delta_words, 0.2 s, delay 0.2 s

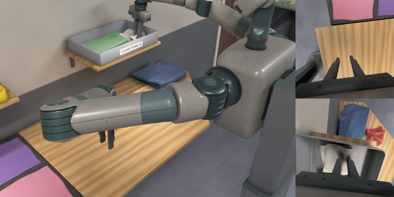R -60 639 1583, -12 99 11, 72 17 -68, 18. L -177 863 936, -5 100 5, -73 -7 68, 42. Base. Camera 1015, 0 56 83, 100 0 0

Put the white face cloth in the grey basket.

R left 5 up 16 away 2 tipaway 10 ccw 1 tipleft 4 close 4 L away 1 B500500500
